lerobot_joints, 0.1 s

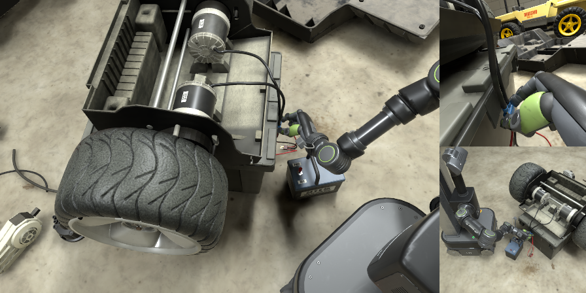R joints 95 49 46 120 0 75 6, 530 -118 237, 72 39 -57, 52 -85 8, 9, tips 15 31 114, 21 62 112, 7 51 61, -12 48 55, -26 45 51. Torso joints 137. Camera 172 295 1119, 42 -23 -88, -63 -77 -10
{"j1.pos": 95.4, "j2.pos": 49.1, "j3.pos": 46.3, "j4.pos": 120.1, "j5.pos": 0.1, "j6.pos": 75.1, "j7.pos": 6.1, "grip.pos": 10, "thumb_x.pos": 14.7, "thumb_y.pos": 31.3, "thumb_z.pos": 114.2, "index_x.pos": 21.4, "index_y.pos": 61.6, "index_z.pos": 112.2, "middle_x.pos": 6.7, "middle_y.pos": 50.5, "middle_z.pos": 61.4, "ring_x.pos": -11.8, "ring_y.pos": 47.8, "ring_z.pos": 54.9, "little_x.pos": -25.9, "little_y.pos": 45.2, "little_z.pos": 51.2, "t1.pos": 136.8}

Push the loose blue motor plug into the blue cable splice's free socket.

{"j1.pos": 95.4, "j2.pos": 49.1, "j3.pos": 46.3, "j4.pos": 120.1, "j5.pos": 0.1, "j6.pos": 75.1, "j7.pos": 6.1, "grip.pos": 0, "thumb_x.pos": 21.0, "thumb_y.pos": 58.5, "thumb_z.pos": 103.9, "index_x.pos": 22.3, "index_y.pos": 46.3, "index_z.pos": 106.9, "middle_x.pos": 6.8, "middle_y.pos": 50.6, "middle_z.pos": 61.4, "ring_x.pos": -11.8, "ring_y.pos": 47.5, "ring_z.pos": 55.0, "little_x.pos": -25.7, "little_y.pos": 45.2, "little_z.pos": 51.2, "t1.pos": 136.8}
